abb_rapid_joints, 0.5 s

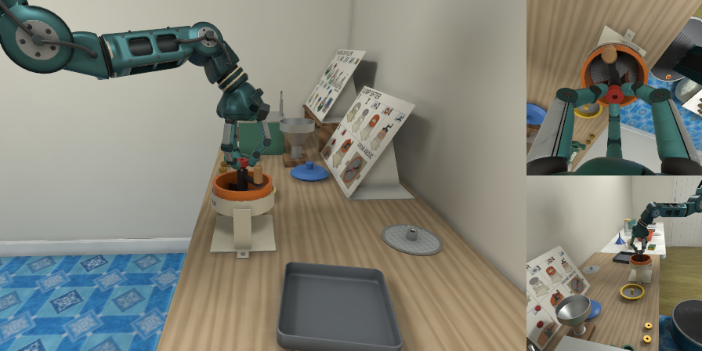R joints -29 23 74 -22 -63 -144, 524 201 179, -1 0 -100, -100 5 1, 21, tips 0 -19 151, 17 10 151, -15 9 150. Torso joints 844. Base. Camera 536 -489 412, 4 93 -36, 100 -5 0
MoveAbsJ [-28.6,22.6,73.5,-22.1,-62.9,-144.4], vmax, fine, tool0;
g_MoveTo 21.1;
Set_thumb [0.0,-19.2,151.4];
Set_index [17.5,10.1,151.3];
Set_middle [-14.8,8.5,150.2];
Set_torso [844.1];
Set_base [0.0,0.0,0.0];

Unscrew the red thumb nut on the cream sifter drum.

MoveAbsJ [-29.2,22.9,73.0,-25.3,-64.6,-138.1], vmax, fine, tool0;
g_MoveTo 27.7;
Set_thumb [0.0,-23.1,151.9];
Set_index [21.1,12.0,151.8];
Set_middle [-17.7,10.1,150.5];
